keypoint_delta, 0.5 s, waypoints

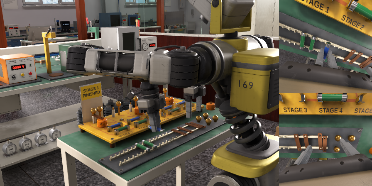R 221 419 1190, 0 100 0, 56 0 83, 92. L 49 424 1032, 14 98 -11, 63 0 78, 12. Base. Camera 483, -1 27 96, 100 3 0

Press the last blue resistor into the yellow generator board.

R492511475606501492392500513 L500500500492500490508500510 B500500500
